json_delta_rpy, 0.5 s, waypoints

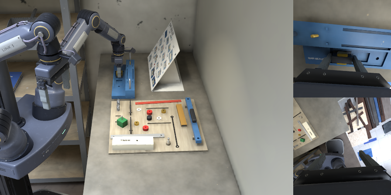R 380 -229 520, 0 0 -100, 0 -100 0, 110. L 184 720 40, 0 0 -100, 35 -94 0, 67. Base. Camera 934 -1013 1138, -26 78 -56, 95 32 0

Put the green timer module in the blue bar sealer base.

{"right": {"position": {"x": -0.2, "y": -0.1, "z": 0.1}, "rotation": {"roll": 0.1, "pitch": -0.1, "yaw": 0.0}}, "left": {"position": {"x": 21.7, "y": -51.3, "z": 61.1}, "rotation": {"roll": -0.1, "pitch": 0.1, "yaw": 3.3}}, "base": {"forward": 0.2, "left": -0.1, "turn_left": 0.0}}
